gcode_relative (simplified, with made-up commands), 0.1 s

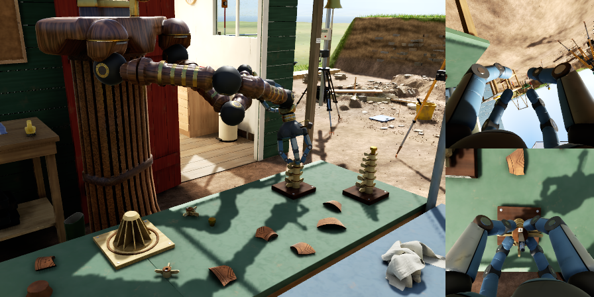R 729 186 151, 30 -19 -94, -92 -33 -23, 30, tips 0 -23 177, 23 0 178, 1 26 178, -25 -2 178. L 525 616 303, 59 49 -64, -75 63 -20, 48, tips 0 34 179, 34 0 179, 0 -34 179, -34 0 179. Base. Camera 1078 -1436 769, -38 87 -33, 92 40 0

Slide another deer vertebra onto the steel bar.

T1 G91 G1 X0.0 Y0.0 Z0.0 A0.0 B0.0 C0.0 S30.9
T1 M100 (thumb) 0.0 -1.2 0.1
T1 M100 (index) 1.5 -0.1 0.5
T1 M100 (middle) 1.2 2.6 0.6
T1 M100 (ring) -2.5 -1.1 0.5
T2 G91 G1 X0.0 Y0.0 Z0.0 A0.0 B0.0 C0.0 S48.8
